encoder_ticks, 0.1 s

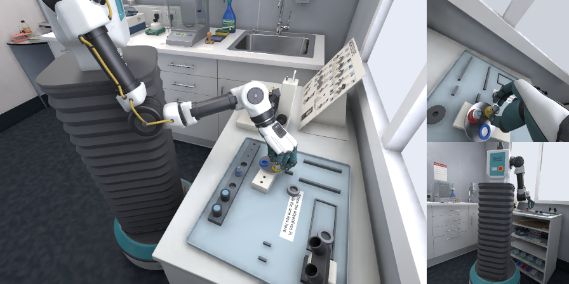R joints 13 8 89 -21 -78 51, 487 -363 896, 0 -1 -100, 63 -78 1, 24, tips 15 27 125, 23 66 125, 6 66 126, -10 40 66, -21 39 60. Torso joints 449. Base. Camera 224 -801 1382, 11 76 -65, 99 -16 -3
2194,2141,3063,1811,1160,2627,24,15,27,125,23,66,125,6,66,126,-10,40,66,-21,39,60,449,0,0,2048

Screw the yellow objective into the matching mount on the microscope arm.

2193,2136,3064,1806,1161,2627,12,15,33,125,23,61,125,6,60,126,-10,40,66,-21,39,60,449,0,0,2048
